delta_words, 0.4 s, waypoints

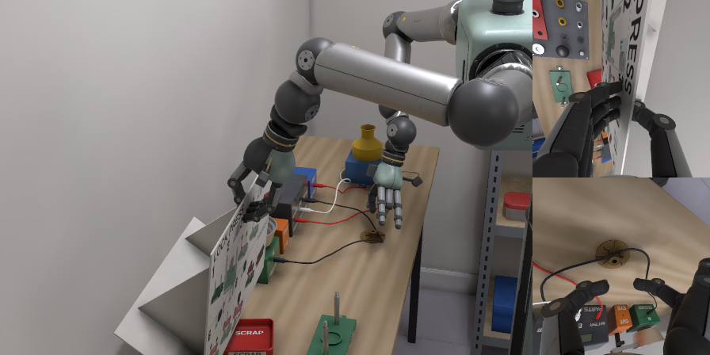R 253 988 1746, -30 92 -24, 21 -18 -96, 31, tips 0 -25 129, 23 103 129, 0 24 131, -23 103 129. L -58 656 1206, -40 91 10, -88 -42 23, 0, tips 0 9 144, 23 -7 146, 0 -7 146, -23 -7 146. Base. Camera 1056, -2 44 90, 100 4 0

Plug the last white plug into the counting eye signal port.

R left 4 down 60 away 1 tipaway 9 ccw 12 tipright 3 open 1t500500500i500500500m500500500r500500500 L up 1 near 1 tipaway 0t500475484i500512494m500512494r500512494 B500500500
